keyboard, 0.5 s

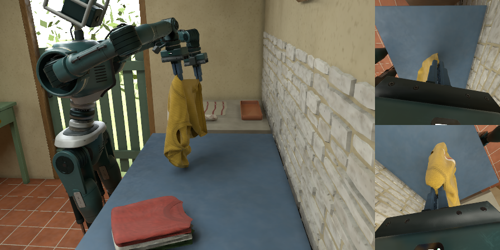R -45 240 1320, 14 99 -2, -81 13 58, 5. L 45 293 1559, 15 99 -4, 91 -15 -39, 4. Base. Camera 1449, -1 32 95, 100 4 0

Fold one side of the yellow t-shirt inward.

R> d6 r60 s15 k2 q3 l5 x3 L> r58 s10 k1 q2 l5 z2
